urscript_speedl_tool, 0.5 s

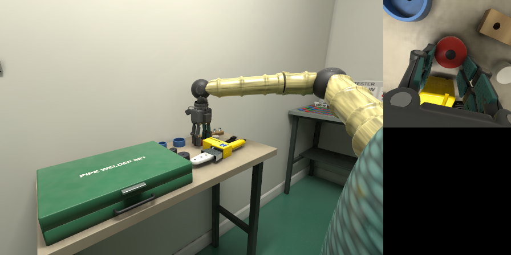R 38 312 864, -1 100 0, 79 0 61, 47. Base. Camera 1142, -1 28 96, 100 2 0

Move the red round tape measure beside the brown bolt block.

speedl(in_tool([-0.001, 0.000, 0.002, 0.00, 0.00, 0.00]), a=5)
rq_move(113)
set_base([0.000, 0.000, 0.000])
